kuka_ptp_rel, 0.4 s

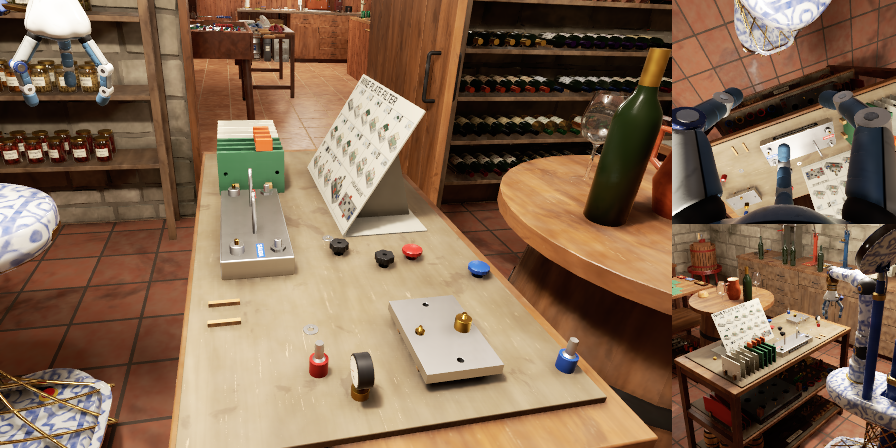R joints 39 -3 13 100 7 92 -68, 352 -106 312, -9 16 -98, 75 66 4, 92, tips 0 -59 147, 45 26 147, -45 26 147. Torso joints 483. Base. Camera 594 -962 479, 22 87 -45, 97 -23 4

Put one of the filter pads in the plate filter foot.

PTP_REL {A1 -6.90, A2 3.19, A3 6.60, A4 1.19, A5 6.09, A6 -5.52, A7 35.65}
GRIP(60.7)
SET_thumb({thumb_x 0.0, thumb_y 10.7, thumb_z -0.1})
SET_index({index_x -12.5, index_y -7.1, index_z 0.0})
SET_middle({middle_x 12.6, middle_y -6.9, middle_z 0.0})
